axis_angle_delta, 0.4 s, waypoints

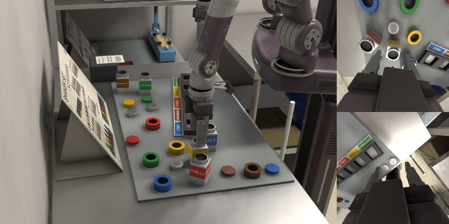R 324 -261 185, 0 0 -100, -32 -95 0, 66. L 340 364 120, 1 0 -100, 24 -97 0, 64. Base. Camera 377 1403 796, 4 -86 -51, -100 -6 2

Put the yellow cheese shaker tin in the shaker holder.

right position: 0.0 0.0 0.0
left position: -0.3 -0.2 -1.1
base: 0.0 0.0 0.0
